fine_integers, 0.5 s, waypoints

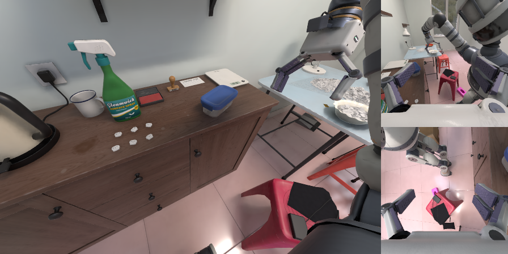R 268 -412 174, -27 47 -84, 94 -4 -33, 120. L 317 119 332, -28 -96 -8, -96 28 0, 120. Camera 132 -35 349, 63 -30 -72, -44 -90 0
26782,-41249,17405,-19324,-16990,-1452,11994,31722,11945,33208,10487,-13956,9620,12000

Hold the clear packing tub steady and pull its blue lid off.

26125,-39822,12373,-5893,-22146,297,12000,31735,11951,33171,10480,-13954,9612,12000
